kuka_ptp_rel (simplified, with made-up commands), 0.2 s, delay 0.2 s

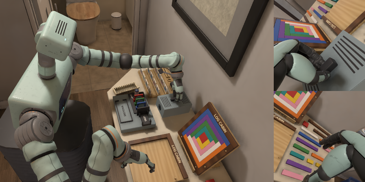R joints 47 55 9 130 163 165 145, 459 -297 259, 0 0 -100, 100 0 0, 81, tips 13 -10 103, 18 89 104, 3 90 105. L joints 69 36 -20 65 107 -103 -11, 645 168 142, 0 0 -100, -36 93 0, 10, tips 13 -28 104, 18 -50 105, 4 -50 105. Torso joints 178. Base. Camera 444 -675 1013, -1 71 -71, 100 5 5

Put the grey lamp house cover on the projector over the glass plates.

R: PTP_REL {A1 0.07, A2 0.07, A3 0.03, A4 -0.01, A5 0.05, A6 0.05, A7 -0.01}
L: PTP_REL {A1 0.30, A2 2.85, A3 -1.83, A4 10.06, A5 -2.26, A6 -0.28, A7 16.07}
L: GRIP(0.0)
